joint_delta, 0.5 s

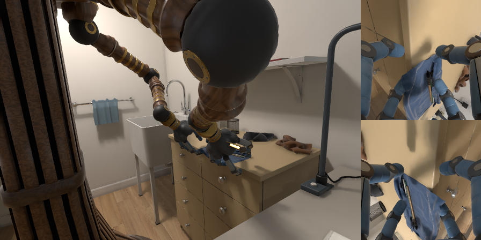R joints 81 61 -140 122 -11 -53 -50, 552 -254 175, 69 9 -72, -55 71 -44, 86, tips 0 -53 179, 55 0 178, 0 53 179, -54 0 179. L joints 25 65 -136 114 0 -81 -13, 549 2 174, 70 -10 -70, 55 70 45, 78, tips 0 48 179, 51 0 178, 0 -50 179, -49 0 179. Torso joints 463. Base. Camera 0 -781 494, 48 86 -18, 86 -50 -7

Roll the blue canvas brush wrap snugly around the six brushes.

R505505494495498536505482t500510500i493500500m500491500r509500500 L507501490502479524508482t500490500i493500500m500509500r509500500
